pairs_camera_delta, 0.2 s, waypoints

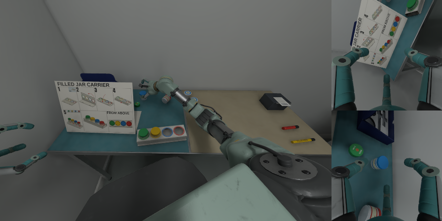R -137 -147 780, -58 -3 81, 42 -87 27, 91, tips 0 -55 147, 46 26 147, -45 26 147. L -421 102 340, 23 -17 96, 75 66 -6, 90, tips 0 53 147, 46 -27 146, -46 -27 147. Base. Head -24 46. Camera 583, 0 -69 -72

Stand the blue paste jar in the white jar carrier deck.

R: position x=-2 y=-5 z=+6 rotation rx=+0.3 ry=+1.0 rz=+1.0 grip=-6 thumb thumb_x=+0 thumb_y=+0 thumb_z=-1 index index_x=-2 index_y=-1 index_z=+0 middle middle_x=+1 middle_y=-1 middle_z=+0 | L: position x=+0 y=+0 z=+0 thumb thumb_x=+0 thumb_y=+0 thumb_z=+0 index index_x=+0 index_y=+0 index_z=+0 middle middle_x=+1 middle_y=+0 middle_z=+0 | base forward=+0 left=+0 turn_left=+0.0
